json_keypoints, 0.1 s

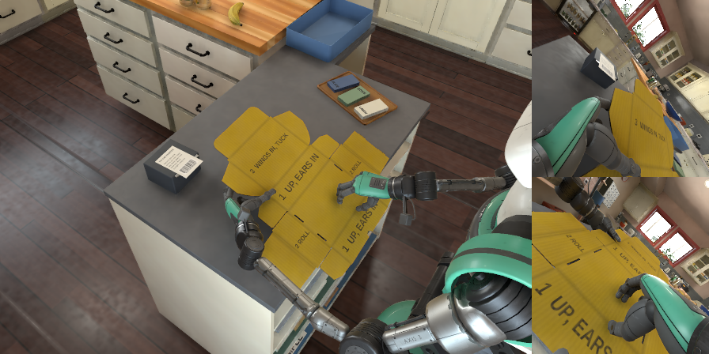R 415 -39 881, 37 2 -93, 89 28 36, 42, tips 15 18 125, 23 75 125, 6 75 126, -10 40 66, -21 39 59. L 642 113 939, 14 -99 -9, -97 -15 17, 96, tips 15 12 123, 23 -106 124, 6 -106 125, -10 -40 66, -21 -39 60. Base. Camera 157 704 1871, 39 -52 -76, -80 -59 0
{"right": {"points": [371.1, -41.5, 993.0, 387.9, -47.3, 870.4, 442.8, -30.1, 892.5], "thumb": [14.8, 18.3, 124.8], "index": [23.3, 74.8, 124.8], "middle": [6.0, 75.1, 125.6], "ring": [-9.9, 40.1, 66.0], "little": [-21.2, 39.1, 59.3]}, "left": {"points": [624.8, 231.2, 949.5, 585.3, 104.0, 948.7, 698.2, 121.9, 929.2], "thumb": [15.4, 12.4, 122.6], "index": [23.5, -106.1, 124.2], "middle": [6.0, -106.0, 125.0], "ring": [-9.8, -40.0, 66.4], "little": [-21.5, -38.9, 59.9]}, "base": [0.0, 0.0, 0.000]}

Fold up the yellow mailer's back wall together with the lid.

{"right": {"points": [377.7, -41.3, 988.6, 392.2, -46.9, 866.0, 445.9, -30.8, 886.0], "thumb": [18.3, 20.9, 125.0], "index": [23.3, 75.0, 124.8], "middle": [7.0, 76.0, 125.6], "ring": [-9.9, 40.2, 66.1], "little": [-21.7, 38.9, 59.2]}, "left": {"points": [620.8, 230.3, 961.3, 581.4, 103.0, 960.5, 694.2, 121.0, 940.8], "thumb": [15.2, 11.9, 123.0], "index": [23.7, -105.6, 124.3], "middle": [6.7, -105.8, 125.3], "ring": [-9.9, -40.2, 65.6], "little": [-20.9, -38.6, 59.1]}, "base": [0.0, 0.1, 0.000]}
